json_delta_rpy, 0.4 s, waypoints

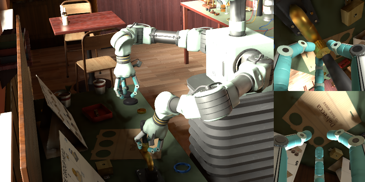R 456 -185 229, 0 0 -100, -2 100 0, 36, tips 0 -26 146, 22 13 147, -22 13 146. L 449 105 121, 28 -41 -87, 96 12 25, 25, tips 0 24 146, 15 -9 143, -18 -10 145. Base. Camera 787 1545 952, -20 -91 -37, -97 24 -7

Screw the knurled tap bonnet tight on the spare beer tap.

{"right": {"position": {"x": 0.6, "y": 0.1, "z": 1.4}, "thumb": {"thumb_x": 0.0, "thumb_y": -0.1, "thumb_z": 0.0}, "index": {"index_x": 0.1, "index_y": 0.2, "index_z": 0.0}, "middle": {"middle_x": 0.0, "middle_y": 0.2, "middle_z": 0.0}}, "left": {"position": {"x": 6.6, "y": 2.6, "z": 1.1}, "rotation": {"roll": -0.4, "pitch": -0.2, "yaw": -30.5}, "grip": 0.07, "thumb": {"thumb_x": 0.0, "thumb_y": -20.2, "thumb_z": -10.0}, "index": {"index_x": -15.5, "index_y": 10.8, "index_z": -9.7}, "middle": {"middle_x": 21.6, "middle_y": 16.2, "middle_z": -15.0}}, "base": {"forward": 0.0, "left": 0.1, "turn_left": 0.0}}
